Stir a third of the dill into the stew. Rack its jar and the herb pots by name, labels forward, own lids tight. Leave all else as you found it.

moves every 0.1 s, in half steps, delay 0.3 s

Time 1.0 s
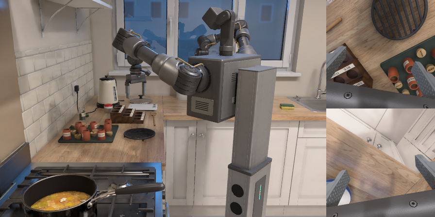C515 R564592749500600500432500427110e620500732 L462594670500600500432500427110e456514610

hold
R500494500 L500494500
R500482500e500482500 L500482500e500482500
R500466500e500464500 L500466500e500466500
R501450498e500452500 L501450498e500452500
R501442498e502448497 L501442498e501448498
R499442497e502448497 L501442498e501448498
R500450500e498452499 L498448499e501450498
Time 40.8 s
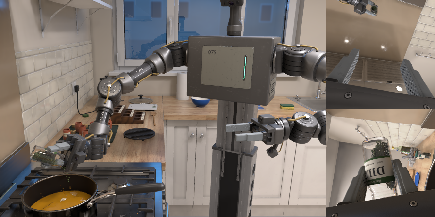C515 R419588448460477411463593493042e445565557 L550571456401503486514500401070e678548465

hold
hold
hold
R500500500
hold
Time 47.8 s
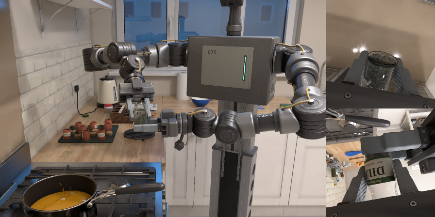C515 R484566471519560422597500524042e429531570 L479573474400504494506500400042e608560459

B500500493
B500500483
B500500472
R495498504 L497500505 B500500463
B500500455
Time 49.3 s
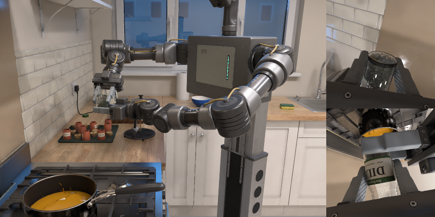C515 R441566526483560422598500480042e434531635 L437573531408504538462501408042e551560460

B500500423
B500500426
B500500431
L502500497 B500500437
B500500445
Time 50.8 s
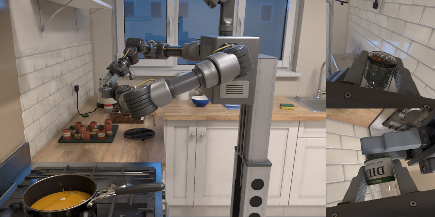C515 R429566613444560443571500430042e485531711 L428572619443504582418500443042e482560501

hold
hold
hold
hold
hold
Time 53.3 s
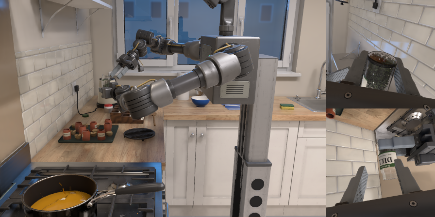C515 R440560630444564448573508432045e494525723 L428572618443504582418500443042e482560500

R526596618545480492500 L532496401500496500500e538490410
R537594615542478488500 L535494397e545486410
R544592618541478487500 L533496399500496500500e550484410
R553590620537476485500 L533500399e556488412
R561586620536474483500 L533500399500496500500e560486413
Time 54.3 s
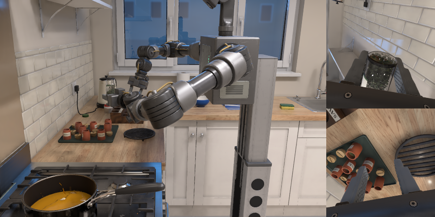C515 R458604687472595486594524478045e517531739 L441572576439504579421500439042e501556464

R594564585515474474500 L528498415500498500500
R580570563512478479500 L522500433500498500500
R557568534507486486500 L512500458500498500500
R531562512 L504500481
R513542499
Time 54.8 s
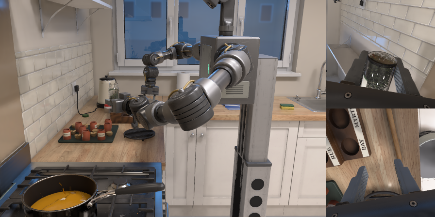C515 R480621710496600498600505503045e529533745 L448571553437504578422500437042e520551447

hold
R501504498
hold
hold
hold
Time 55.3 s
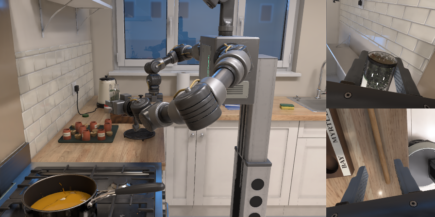C515 R486631713500600500600500508045e531537745 L449572549437504577423500437042e525549444

hold
hold
hold
hold
hold
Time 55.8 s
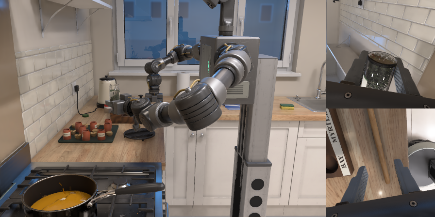C515 R487631713500600500600500508045e531537745 L449572549437504577423500437042e525549444

hold
hold
hold
hold
hold
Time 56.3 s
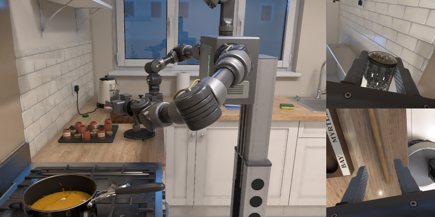C515 R487631713500600500600500508045e531537745 L449572549437504577423500437042e524549444

R500520500500500500491
R500542500500498500500
R501554498
R500552500
R500546500
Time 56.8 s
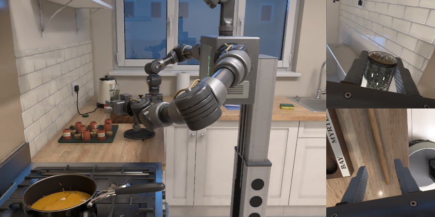C515 R486634713500600500600500508038e531537745 L449571549437504577423500437042e524549444

R500540500
R501524498
R501510498500500500464
R500502500
hold
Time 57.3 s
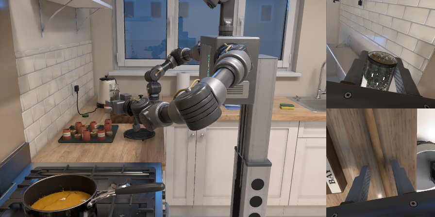C515 R486645713500600500600500508036e528542743 L449572549437504577423500437042e524549444

hold
hold
hold
R500496500
R500476500
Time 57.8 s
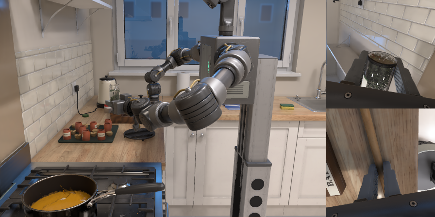C515 R486646712500600500600500508011e527543743 L449572549437504577423500437042e524549444

R499450502e509470508
R494428505e512462511
R485412511 Le497494501
R475398519
R465388527
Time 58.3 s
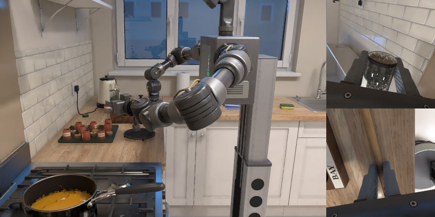C515 R486640713500600500600500508011e528541744 L449572549437504577423500437042e524549444

R466404525
R475430519
R488464511
R495486504
hold
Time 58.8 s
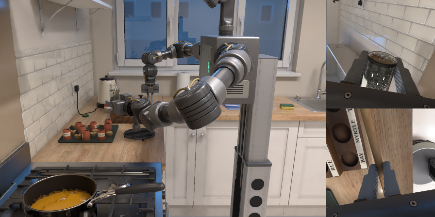C515 R480616718500600500600500508011e530532745 L449572549437504577423500437042e524549444

hold
hold
hold
hold
R500502500
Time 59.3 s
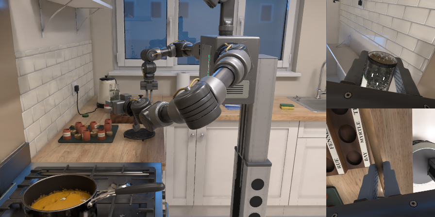C515 R478613719500600500600500508011e530531745 L449572549437504577423500437042e524549444

hold
hold
hold
hold
hold
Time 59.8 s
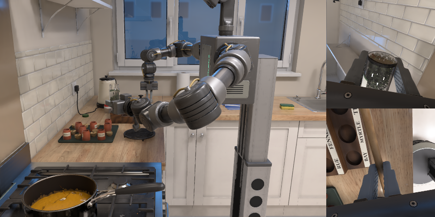C515 R478614718500600500600500508011e530531745 L449572549437504577423500437042e524549444

hold
hold
hold
hold
hold
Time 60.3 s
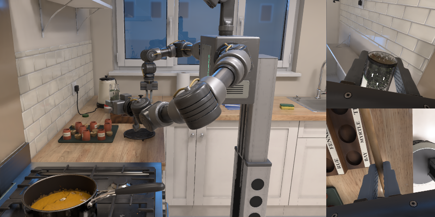C515 R478614718500600500600500508011e530531745 L449572549437504577423500437042e524549444

hold
hold
B500500503
B500500511
B500500522
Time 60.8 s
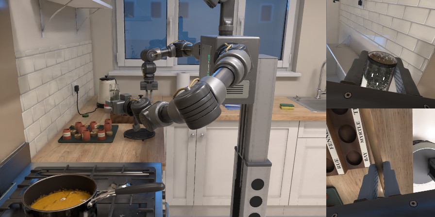C515 R478614718500600500600500508011e530531745 L449572549437504577423500437042e524549444

R499498497 B500500533
R498498496 L501500496 B500500542
L502500494 B500500550
B500500557
B500500564
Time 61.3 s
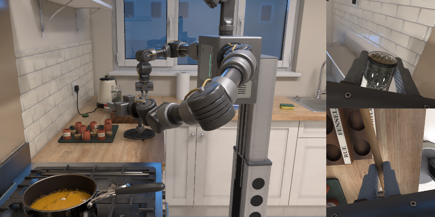C515 R469614711500600500599500516011e521531742 L453571540431504572427500431042e533549441

B500500570
R499498497 B500500575
B500500579
L502500497 B500500581
B500500582
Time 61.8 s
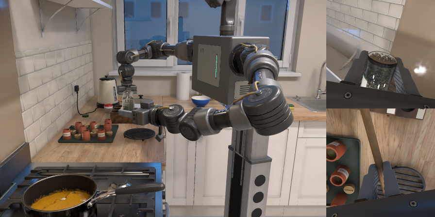C515 R445614681500600500593500538011e489531725 L468572511416504555445500416042e567548434

B500500582
B500500581
B500500579
B500500574
B500500568
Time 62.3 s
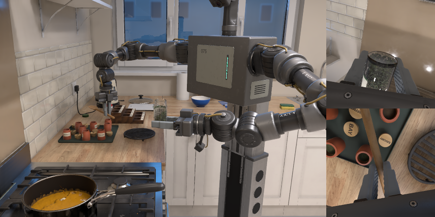C515 R423614631500600500575500566011e448531683 L501572478403504524476500403042e624548439

L499498502 B500500563
R501500503 B500500556
R501500503499500502500 B500500548
B500500540
R501500503 L498498503 B500500530
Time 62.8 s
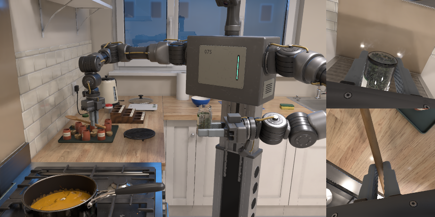C515 R418613593500600500558500582011e432531653 L530572462400504502498500400042e655548451

R499500504 B500500520
B500500510
R498500503 L496500502
hold
hold
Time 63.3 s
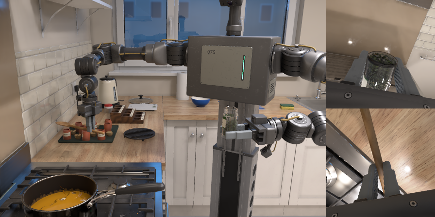C515 R419614575500600500548500588011e425531633 L545571457401504490510500401042e673548462

hold
hold
hold
hold
hold
